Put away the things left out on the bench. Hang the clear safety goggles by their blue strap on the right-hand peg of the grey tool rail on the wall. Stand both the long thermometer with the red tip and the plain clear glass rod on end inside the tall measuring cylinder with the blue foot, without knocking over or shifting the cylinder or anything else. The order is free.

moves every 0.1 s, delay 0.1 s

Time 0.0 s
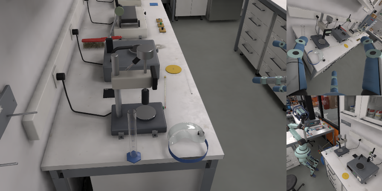C538 R594600407434532568574507567142t500418647i571541647m429541647e683596294

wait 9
R499501501500500499500t500501500i499500500m501500500
R494507504499498496500t500512500i490494500m510494500
R488514508499495492500
R481521512498493488500t500511499i491495499m509495499
R478526514498492486500t500507499i491495499m509495499
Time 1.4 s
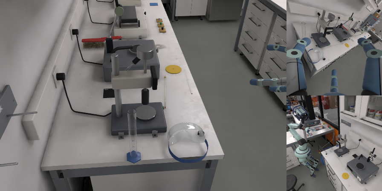C538 R591603409434537566572503570128t500428647i563536647m437536647e682593298

R477529515498491485500t500506500i491495500m509495500
R476530515497490485500t500505500i496497500m504497500
R476529515497490485500t500506500i496498500m504498500
R476530516498490485500t500499500i495497500m505497500
R476531517498490485500t500509501i480489499m520489499
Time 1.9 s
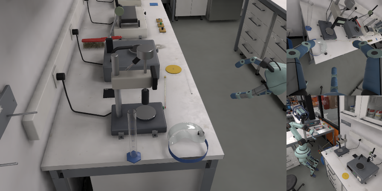C538 R579619417438558552557488581107t500438647i553531647m447531647e673580317

R476532516498490485500t500502500i499500500m501500500
R477532516498490486500t500510500i492495500m508495500
R478533517498489486500t500499499i509505500m491505500
R478535517498489486500t500498500
R477536517498489486500
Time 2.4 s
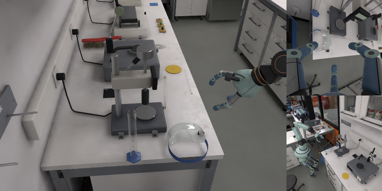C538 R566638426448577538535478591088t500445647i544525647m456525647e656572339

R477536517498488486500
R478537518498488486500
R479539518499489487500
R479539517499489488500
R481537515499491490500
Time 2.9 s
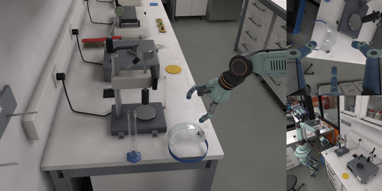C538 R554659435464590525508476597101t500441647i550529647m450529647e635574362

R485533513499494493500
R490528509500497496500
R493521505
R497512502
hold
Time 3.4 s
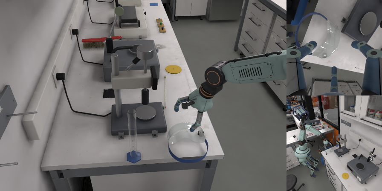C538 R547676442473594521496477597101t500441647i551529647m450529647e621581375

R500500500
hold
R499502501
R498513503500499500500
R497524504
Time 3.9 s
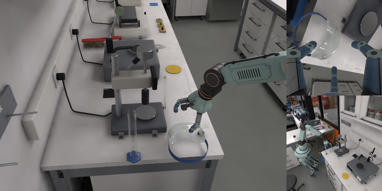C538 R546677442473594521496477597101t500441647i551529647m450529647e620581375

R497527504
R497526504
R497524503
R497523503
R497522503
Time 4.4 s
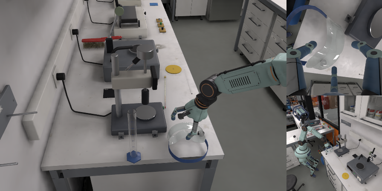C538 R545691444473594521495477597101t500441647i551529647m450529647e614585381

R497519502500499500500
R499512501
R500504500
hold
hold
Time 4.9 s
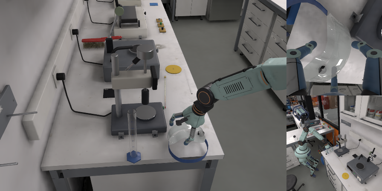C538 R543699445473594520494477597101t500441647i551529647m450529647e611588384

Rt500508500i495497500m505497500
Rt500514500i489494500m511494500
hold
Ri490494497m510494497
Rt500507496i490494492m510494492
Rt500510491i489494488m511493488
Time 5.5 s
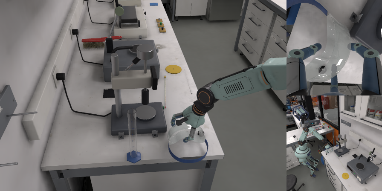C538 R543699445473594520494477597076t500454647i540523646m460523646e611588384

Rt500511487i489494489m511494489
Rt500511489i490494493m510494493
Rt500508496i500499500m500501500
Rt500503504i499499501m501499501
Ri495496499m504496499
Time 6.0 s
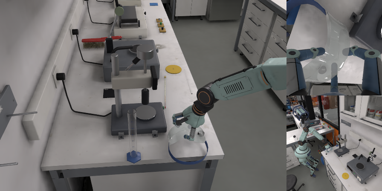C538 R543699445473594521494477597047t500466635i527516634m474516634e611588384

Rt500504502i491493496m508493497
Ri492494496
Rt500509494i490493493m509494493
Rt500510491i492493493
Ri493493494m506494494
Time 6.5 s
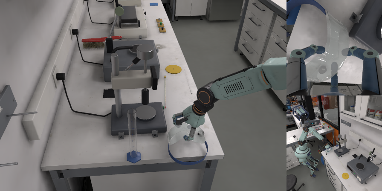C538 R543699445473594520494477597044t500465639i524515634m477514634e611588384

Rt500510494i495493497m503495498
Ri497494498m502495499
R499494500e500494500
R499485501e500486500
R499478502i498493498e500478500
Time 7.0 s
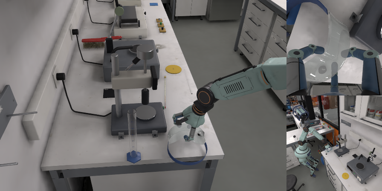C538 R543698445473594520494477597042t500464636i522515631m479513631e611588384

R499474501e500474499
R499472501501500500500t500511495i498492499m501495499e500473499
R500477500e499475501
R500481500e498476502
R500486499499500500500e496477504
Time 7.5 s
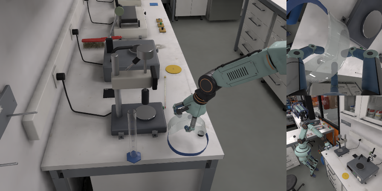C538 R543684446473594522494476597042t500464636i522514632m479513631e611574384

R502494498i499492498m500494499e494482506
R502501499
hold
R502500498
hold
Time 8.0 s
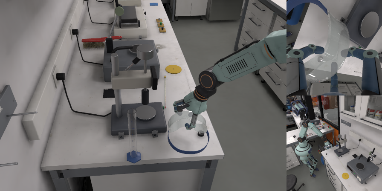C538 R543682445473594521494477597042t500463636i522514632m478513631e609567386

hold
R495497494499502501500
R492493481498505504500
R488490468497508507500
R484487460496510509500
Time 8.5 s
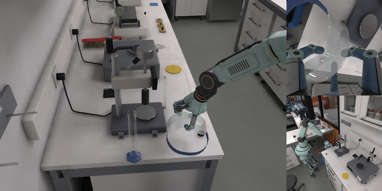C538 R542680441471593521498478598042t500463636i522514632m478512631e610566384

R481486456495510510500t500512493m500495499
R480485454495511511500
R479485454494511513500
R477484454493511514500
R476485458492511513500
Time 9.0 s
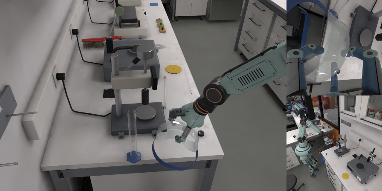C538 R531672417456588520522488597042t500463636i522514632m478512631e615560372

R475485460492510513500
R473485464492509514500
R472486468492509515500
R470486473492509515500
R468486475491509515500
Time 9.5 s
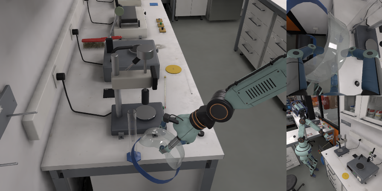C538 R516664397439577519540510591042t500463636i522514632m478512631e616558365

R468486477490508515500
R468486480490507515500
R468488483490506515500
R468489486490506515500
R469489489490506515500
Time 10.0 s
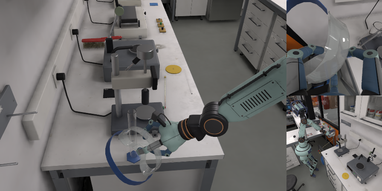C538 R499657386422561517547538580042t500463636i522514632m478512631e610560364

R470490492490506515500
R471491494489505515500
R471491496489505515500
R472492498489505515500
R472493500489504515500
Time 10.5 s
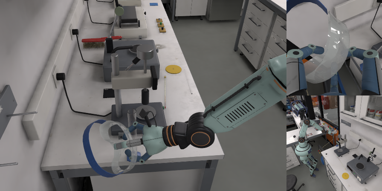C538 R481651382410540517541565564042t500463636i522514632m478512631e600566364

R473494503489504515500
R473495506489504515500
R474496508489503515500
R475497510489503515500
R474498511489503515500
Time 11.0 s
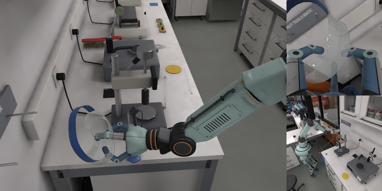C538 R466647384403518517524586545042t500463636i522514632m478512631e588574365

R473499512489503515500
R472500513489503515500
R471500513489502514500
R469501511490501512500
R467503508493501509500
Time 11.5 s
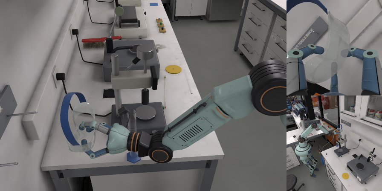C538 R451645391402494521500597524042t500463635i522514632m478512631e574589368

R469504504496501506500
R474504500
R483503499
R494501499
hold
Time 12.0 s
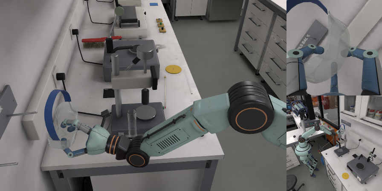C538 R436647394404487523490598517042t500463635i522514632m478512631e565603369

hold
R498500499
R488504499499499501500
R478508498498499501500
R473511497498500501500
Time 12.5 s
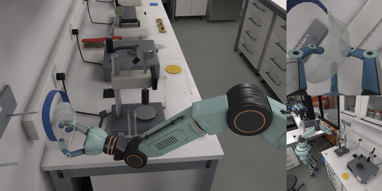C538 R433647393403486522490598517042t500463635i522514632m478512631e563606369

R472509497498500501500
R474508498
R476507499
R481506499
R485504499
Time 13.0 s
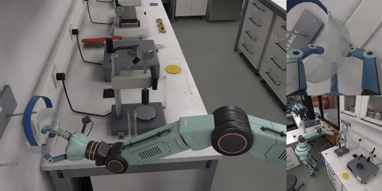C538 R419652392404486522488598514042t500463635i522514632m478512631e557623367

R490505499
R494508499
R496509499
R497509500
R498506500
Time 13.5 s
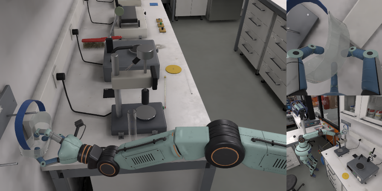C538 R413656392404486522488598514042t500463635i522514632m478512631e554634366

hold
hold
Rt500509497i498496499m500497500
Rt500503499i500498500m500499500
Rt500499501i501500500m499501500
Rt500496504i503501500m497502500
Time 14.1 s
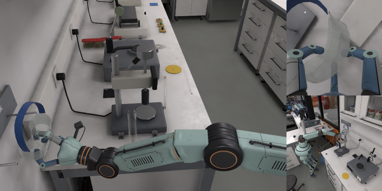C538 R413657392404486522488598514043t500463636i522514632m478512632e554636366

Rt500493506i505502501m495502500
Rt500486510i518510516m481510516
Rt500492508i516508515m479511517
Rt500497504m486508512
Rt500500502m497502502
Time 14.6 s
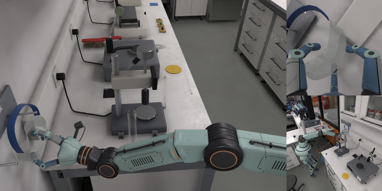C538 R413657392404486522488598514075t500450646i537522645m462522645e554636366

Rt500502500
Rt500502499
Rt500502499
hold
hold
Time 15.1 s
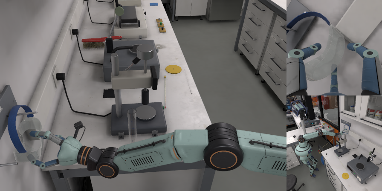C538 R413657392404486522488598514078t500453647i541523647m459523647e554636366

R501500500
R506500500
R513501499
R521501498
R526501498
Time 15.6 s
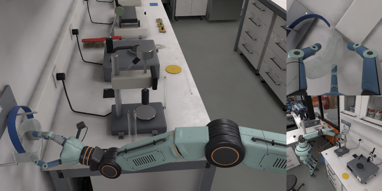C538 R416657391404486522488598514078t500453647i541523647m459523647e555631367

R527501499
R527502499
R524502498
R519501499
R510500500
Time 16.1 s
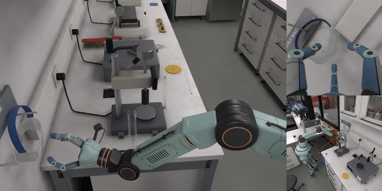C538 R430658390404486522488598514078t500453647i541523647m459523647e559615367

R503500500
R500501500
hold
R501499501500500499500t500505497i495497496m505497497
R503494504502500496500t500511492i490494489m511494490
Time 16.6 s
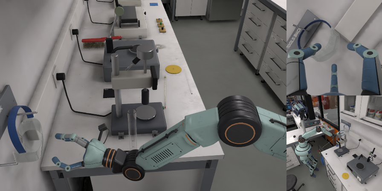C538 R433658390404486522488598514078t500453647i541523647m459523647e560613367

R506488508505501493500t500512489i489494488m510494489
R511481511508502490500t500512489i490494490m510494489
R514477514510502487500t500509493i490494495m509495494
R517474516511502485500i491495498m509495497
R519474517512502485500t500503499i494497499m506497499
